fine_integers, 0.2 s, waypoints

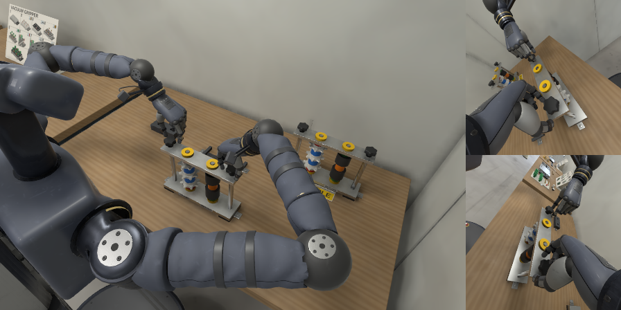R 444 -149 217, 0 0 -100, 10 99 0, 27, tips 15 18 124, 15 75 125, 6 44 74, -10 40 66, -22 39 60. L 439 90 216, 0 0 -100, -16 99 0, 26, tips 15 -18 124, 15 -75 125, 6 -43 74, -10 -40 66, -21 -39 59. Camera -29 -520 849, 58 44 -69, 64 -77 4
44418,-14885,21702,1577,31374,-17,2655,1543,1792,12434,1533,7519,12512,593,4375,7434,-1016,3984,6604,-2169,3870,5959,43912,9045,21582,-2505,31307,50,2637,1467,-1797,12416,1514,-7534,12537,640,-4335,7416,-1029,-3987,6605,-2137,-3937,5920

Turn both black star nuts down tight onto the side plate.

45494,-17224,21667,1592,31386,-5,2650,1548,1777,12435,1521,7482,12495,588,4394,7385,-1022,3982,6594,-2144,3865,5966,42314,10935,21573,-2523,31298,60,2654,1480,-1773,12406,1468,-7517,12539,638,-4335,7425,-1035,-3978,6599,-2165,-3936,5853
